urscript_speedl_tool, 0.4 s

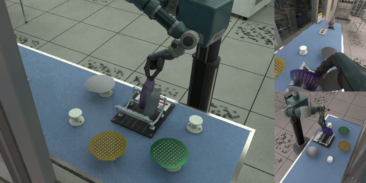R 57 763 1016, -28 87 -41, -85 -3 52, 0, tips 15 40 124, 24 51 126, 7 52 125, -10 43 56, -21 40 52. Base. Camera 981, 0 64 77, 100 0 0

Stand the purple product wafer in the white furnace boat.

speedl(in_tool([-0.022, -0.006, 0.049, -0.04, 0.00, 0.09]), a=5)
rq_move(255)
set_thumb([0.000, 0.000, 0.000])
set_index([0.000, 0.000, 0.000])
set_middle([0.000, 0.000, 0.000])
set_ring([0.000, 0.000, 0.000])
set_little([0.000, 0.000, 0.000])
set_base([0.000, 0.000, 0.000])
